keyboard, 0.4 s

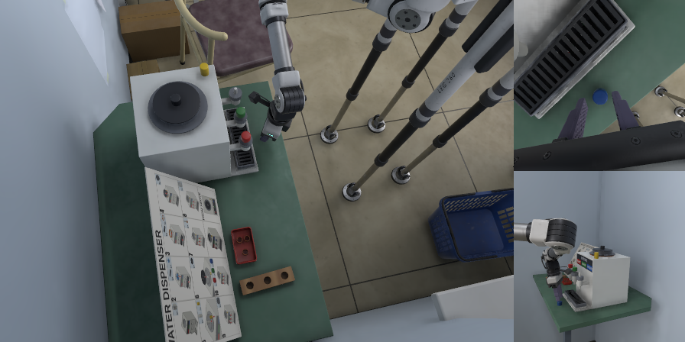R 82 1077 535, -20 98 7, 31 -1 95, 39. Base. Camera 1121, 5 94 35, 100 -5 0

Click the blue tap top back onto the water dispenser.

> f24
